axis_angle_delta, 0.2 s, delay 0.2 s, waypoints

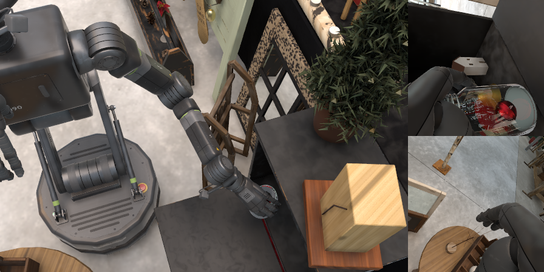R 367 41 1315, 0 0 -100, 100 0 0, 96, tips 15 -12 123, 21 106 124, 4 106 125, -13 107 122, -28 104 102. L 404 568 652, -13 60 -79, -98 -21 0, 74, tips 15 -3 126, 21 -93 126, 4 -91 125, -12 -89 122, -28 -90 109. Camera 773 258 1938, -45 14 -88, 31 95 -1

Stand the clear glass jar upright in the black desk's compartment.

right position: 0.0 0.0 0.0
left position: 1.2 5.8 -2.0; rotation: 0.02 -0.01 1.00 14.0; gripper: 5.9; thumb: -0.1 -2.8 -0.2; index: 0.0 1.6 0.1; middle: 0.0 0.8 0.0; ring: 0.0 0.3 0.0; little: 0.0 0.0 0.0
